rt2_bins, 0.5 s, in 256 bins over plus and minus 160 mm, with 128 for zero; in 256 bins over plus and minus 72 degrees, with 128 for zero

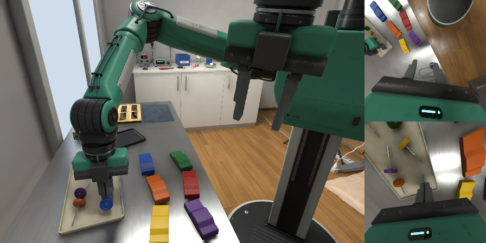R 638 -406 861, 6 6 -100, -70 71 0, 2. L 569 -110 1124, -6 -8 -99, -10 99 -7, 44. Camera 862 -51 1238, -77 -49 -41, -55 84 2

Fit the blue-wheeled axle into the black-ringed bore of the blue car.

0 111 196 188 128 127 182 255 132 111 89 102 163 166 154
